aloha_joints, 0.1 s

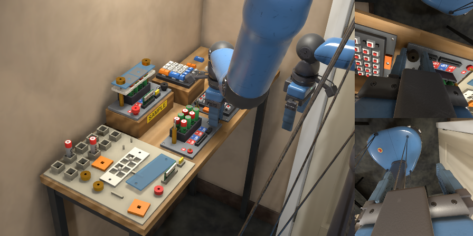R joints 1 -47 129 0 -82 -1, 151 -216 98, 0 0 -100, 0 -100 0, 94. L joints -51 20 61 0 -80 -118, 369 -147 35, 0 0 -100, -18 98 0, 33. Torso joints 833. Base. Camera -169 864 876, 45 -67 -60, -82 -58 3
[-0.897, 0.344, 1.059, 0.002, -1.401, -2.065, 0.35, 0.010, -0.818, 2.252, 0.000, -1.434, -0.009, 1.00, 0.833, 0.000, 0.000, 0.000]

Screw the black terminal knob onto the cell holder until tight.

[-0.897, 0.344, 1.059, 0.001, -1.400, -1.592, 0.35, 0.010, -0.818, 2.252, 0.000, -1.434, -0.009, 1.00, 0.833, 0.000, 0.000, 0.000]
